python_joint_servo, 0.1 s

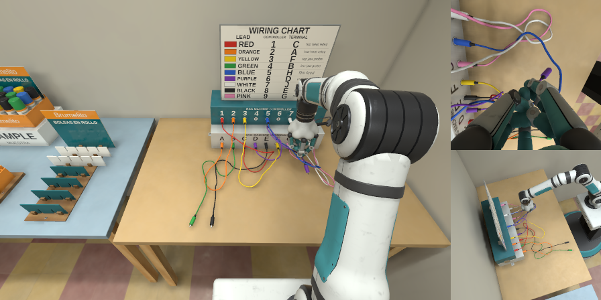R joints 8 27 90 -6 71 -141, 591 -100 975, -15 -8 -99, -70 71 5, 15, tips 0 24 106, 10 -5 148, 4 10 148, 5 -11 125, 24 9 79. Torso joints 608. Base. Head 0 45. Camera 24 186 1557, 71 0 -71, 0 -100 0
arm.servo_j([0.142, 0.469, 1.574, -0.105, 1.234, -2.455])
arm.gripper.move(0.015)
arm.move_thumb(0.000, 0.024, 0.106)
arm.move_index(0.010, -0.005, 0.148)
arm.move_middle(0.004, 0.010, 0.148)
arm.move_ring(0.005, -0.011, 0.125)
arm.move_little(0.024, 0.009, 0.079)
torso.move(0.608)
base.move(0.000, 0.000, 0.000)
head.move(0.001, 0.785)

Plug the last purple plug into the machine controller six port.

arm.servo_j([0.143, 0.470, 1.559, -0.100, 1.261, -2.422])
arm.gripper.move(0.022)
arm.move_thumb(0.000, 0.027, 0.100)
arm.move_index(0.007, -0.002, 0.147)
arm.move_middle(0.005, 0.007, 0.146)
arm.move_ring(0.012, -0.017, 0.113)
arm.move_little(0.021, 0.007, 0.092)
